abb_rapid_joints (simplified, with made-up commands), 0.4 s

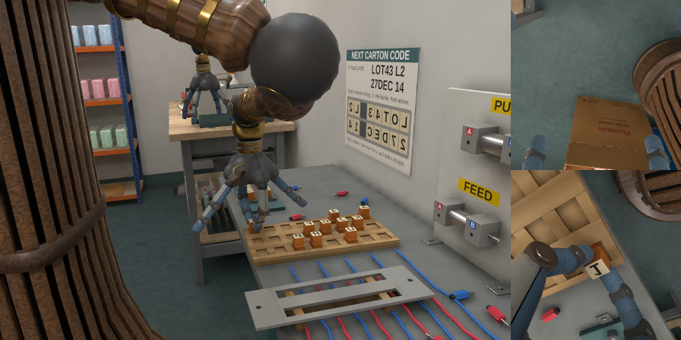R joints 25 67 -120 120 54 -78 -11, 396 16 867, 0 0 -100, -44 90 0, 18, tips 0 -18 180, 146 0 158, 0 20 180, -144 0 159. L joints 107 119 -142 115 106 -34 142, 211 744 1023, 0 0 -100, 93 -38 0, 195, tips 0 110 179, 110 0 179, 0 -110 179, -110 0 179. Torso joints 474. Base. Camera 413 -862 1271, -1 96 -30, 100 -1 -5
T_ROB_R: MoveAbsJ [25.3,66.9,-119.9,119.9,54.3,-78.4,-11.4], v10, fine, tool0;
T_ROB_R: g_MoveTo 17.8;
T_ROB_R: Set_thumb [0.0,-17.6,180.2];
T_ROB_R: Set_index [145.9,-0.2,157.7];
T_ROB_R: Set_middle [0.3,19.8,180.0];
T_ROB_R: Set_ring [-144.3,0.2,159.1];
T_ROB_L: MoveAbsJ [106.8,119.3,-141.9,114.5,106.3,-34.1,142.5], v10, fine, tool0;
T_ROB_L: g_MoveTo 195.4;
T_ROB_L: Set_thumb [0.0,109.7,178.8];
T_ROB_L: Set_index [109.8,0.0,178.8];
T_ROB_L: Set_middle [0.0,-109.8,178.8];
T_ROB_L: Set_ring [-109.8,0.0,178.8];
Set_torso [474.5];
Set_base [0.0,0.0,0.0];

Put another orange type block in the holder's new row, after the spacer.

T_ROB_R: MoveAbsJ [25.4,67.1,-119.6,120.3,54.5,-78.7,-11.4], v10, fine, tool0;
T_ROB_R: g_MoveTo 0.8;
T_ROB_R: Set_thumb [0.0,-5.4,172.1];
T_ROB_R: Set_index [134.6,-0.2,166.4];
T_ROB_R: Set_middle [-0.3,1.1,169.0];
T_ROB_R: Set_ring [-133.5,0.2,167.8];
